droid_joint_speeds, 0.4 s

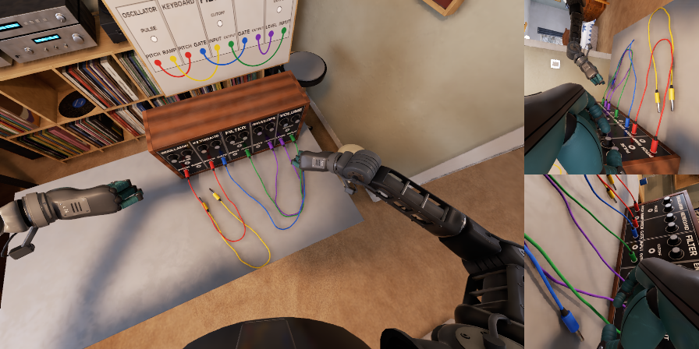R joints 20 61 -39 122 -120 41 126, 501 -189 927, 62 -4 -78, 6 100 0, 14, tips 17 27 106, 17 68 108, 7 44 74, -10 40 66. L joints 85 112 -89 136 128 -45 -107, 381 328 1078, 65 -10 -75, 14 99 -1, 14, tips 17 -27 107, 17 -67 108, 6 -43 75, -10 -40 66. Torso joints 457. Base. Head -5 68. Camera 217 -5 1516, 37 -3 -93, -8 -100 0

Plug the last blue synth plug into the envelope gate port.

[-0.02, 0.03, 0.01, -0.01, 0.04, -0.04, -0.04, 0.85, 0.000, 0.000, 0.000, 0.000, 0.000, 0.000, 0.000, 0.000, 0.000, 0.000, 0.000, 0.000, 0.00, 0.00, 0.00, 0.00, 0.00, 0.00, 0.00, 0.86, 0.000, 0.000, 0.000, 0.000, 0.000, 0.000, 0.000, 0.000, 0.000, 0.000, 0.000, 0.000, 0.000, 0.000, 0.000, 0.000, 0.00, 0.00]
